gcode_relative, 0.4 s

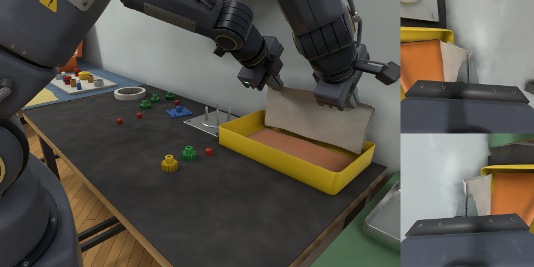R 675 -335 961, 76 -5 -65, -65 4 -76, 2. L 685 -156 960, 76 -4 -65, 65 -4 76, 3. Base. Camera 60 -515 1144, 64 65 -41, 71 -71 -1

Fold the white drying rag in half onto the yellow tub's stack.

T1 G91 G1 X6.1 Y-0.4 Z-1.0 A-0.1 B-0.1 C0.0 S0.8
T2 G91 G1 X6.1 Y-0.4 Z0.0 A0.1 B-0.6 C0.0 S5.4
